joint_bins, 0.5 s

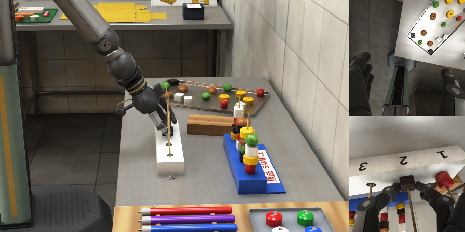R joints 80 96 -132 90 -6 4 5, 391 -642 61, 54 1 -84, 14 99 10, 24, tips 0 -20 144, 23 106 126, 0 22 147, -23 33 146. L joints 126 1 -109 92 -71 35 -90, 483 -55 404, 0 0 -100, 0 -100 0, 126, tips 0 76 145, 23 -74 147, 0 -74 147, -23 -74 147. Torso joints 848. Base. Camera 111 -2166 717, 18 91 -37, 98 -19 0

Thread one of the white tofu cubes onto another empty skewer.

128 128 128 128 128 128 128 86 128 121 128 128 128 128 128 134 129 128 128 128 128 128 128 128 128 128 128 255 128 128 128 128 128 128 128 128 128 128 128 128 128 128 128 128
